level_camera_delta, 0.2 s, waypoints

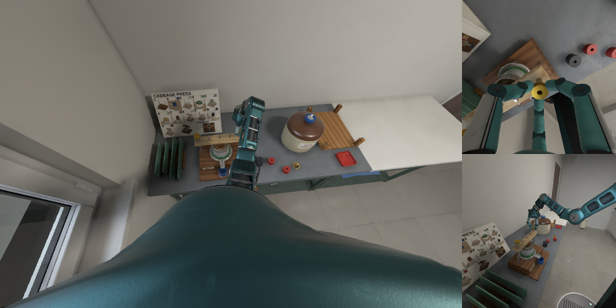R 55 661 520, 0 100 0, 52 0 -85, 24, tips 0 -19 151, 18 10 150, -18 10 151. Base. Camera 913, 0 87 50, 100 0 0

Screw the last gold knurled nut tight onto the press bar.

R500500500500500500499t500499500i501500500m499500500 B500500500
